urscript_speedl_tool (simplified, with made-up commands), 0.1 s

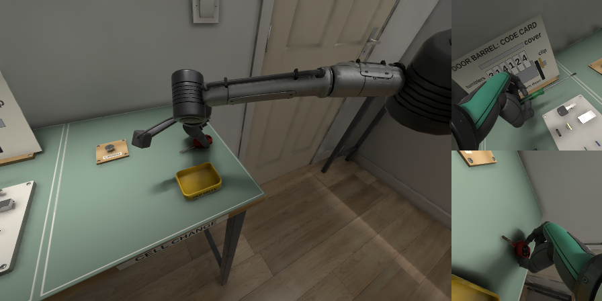R -46 309 386, 36 91 23, -52 -1 85, 19, tips 15 22 124, 16 69 125, 6 45 63, -10 43 56, -22 41 51. L -518 215 184, 27 96 11, 40 0 -92, 2, tips 18 -33 107, 19 -57 108, 7 -44 68, -10 -41 61, -20 -38 55. Base. Head -14 27. Camera 1185, 4 67 74, 100 -6 0

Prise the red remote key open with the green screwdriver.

right: speedl(in_tool([-0.002, -0.006, -0.004, 0.34, 0.00, 0.74]), a=5)
right: rq_move(243)
right: set_thumb([0.000, 0.000, 0.000])
right: set_index([0.000, 0.000, 0.000])
right: set_middle([0.000, 0.000, 0.000])
right: set_ring([0.000, 0.000, 0.000])
right: set_little([0.000, 0.000, 0.000])
left: speedl(in_tool([0.000, 0.000, 0.000, 0.00, 0.00, 0.00]), a=5)
left: rq_move(255)
left: set_thumb([0.000, 0.000, 0.000])
left: set_index([0.000, 0.000, 0.000])
left: set_middle([0.000, 0.000, 0.000])
left: set_ring([0.000, 0.000, 0.000])
left: set_little([0.000, 0.000, 0.000])
set_base([0.000, 0.000, 0.00])
set_head([0.00, 0.00])
